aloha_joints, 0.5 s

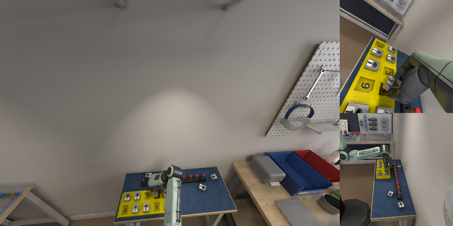R joints 9 6 99 37 -97 -74, 514 59 56, 0 0 -100, 30 95 0, 18, tips 21 31 149, 21 81 150, 8 54 75, -13 52 68. Torso joints 788. Base. Head -5 31. Camera 120 -7 921, 85 -7 -52, -8 -100 0
[0.151, 0.107, 1.733, 0.640, -1.695, -1.285, 0.16, 0.021, 0.031, 0.149, 0.021, 0.081, 0.150, 0.008, 0.054, 0.075, -0.013, 0.052, 0.068, 0.788, 0.000, 0.000, 0.000, -0.079, 0.549]

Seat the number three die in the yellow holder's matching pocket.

[0.014, 0.172, 1.610, 0.656, -1.736, -1.434, 0.02, 0.024, 0.058, 0.140, 0.025, 0.054, 0.141, 0.009, 0.054, 0.075, -0.013, 0.052, 0.068, 0.788, 0.000, 0.000, 0.000, -0.079, 0.549]
